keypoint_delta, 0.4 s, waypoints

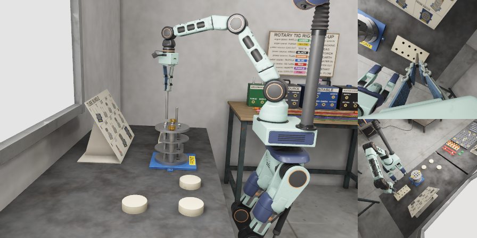R -53 220 1661, -1 100 -1, -69 0 72, 13. Base. Camera 1360, 1 23 97, 100 -4 0

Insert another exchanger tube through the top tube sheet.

R528455365493499510510499491 B500500500
